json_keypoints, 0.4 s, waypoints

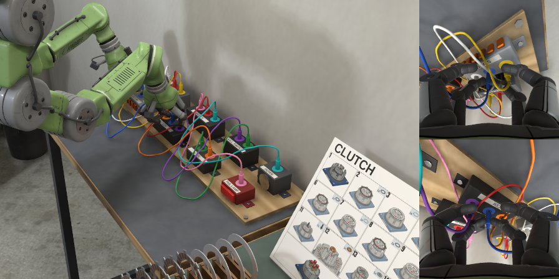R 525 69 66, 35 24 -91, -63 78 -4, 36, tips 18 -26 131, 18 26 130, -18 8 142, -18 -13 145. L 526 292 66, 33 -26 -91, 60 80 -1, 36, tips 18 26 131, 18 -26 130, -18 -12 145, -18 10 143. Base. Camera -161 -1246 904, 45 72 -52, 85 -53 1
{"right": {"points": [483.4, 40.5, 175.3, 543.0, 46.8, 67.6, 507.6, 90.7, 65.3], "thumb": [18.4, -26.3, 130.7], "index": [18.4, 26.1, 130.3], "middle": [-18.4, 8.0, 142.3], "ring": [-18.4, -12.7, 144.7]}, "left": {"points": [486.2, 323.4, 174.8, 543.3, 314.5, 65.9, 509.3, 269.6, 66.3], "thumb": [18.4, 26.2, 130.8], "index": [18.4, -26.1, 130.2], "middle": [-18.4, -11.7, 144.6], "ring": [-18.4, 9.8, 142.6]}, "base": [0.0, 0.0, 0.000]}

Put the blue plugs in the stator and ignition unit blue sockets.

{"right": {"points": [483.6, 40.6, 168.6, 541.7, 46.3, 60.0, 506.2, 90.0, 58.0], "thumb": [18.4, -25.6, 129.9], "index": [18.4, 26.0, 131.3], "middle": [-18.4, 15.5, 142.3], "ring": [-18.4, -18.7, 143.7]}, "left": {"points": [486.8, 322.9, 169.0, 542.5, 314.3, 59.3, 508.3, 269.1, 60.1], "index": [18.4, -26.3, 130.2], "middle": [-18.4, 1.0, 139.8], "ring": [-18.4, -1.2, 138.2]}}
